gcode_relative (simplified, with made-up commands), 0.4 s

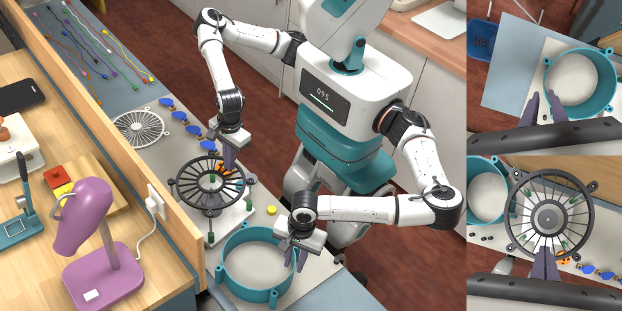R 429 -79 176, 0 0 -100, 18 -98 0, 2. L 466 279 119, 0 0 -100, 47 -88 0, 26. Base. Camera 1010 739 1272, -41 -56 -72, -81 58 1

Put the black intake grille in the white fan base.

T1 G91 G1 X0.8 Y-0.3 Z-59.5 A0.0 B0.0 C0.0 S0.0
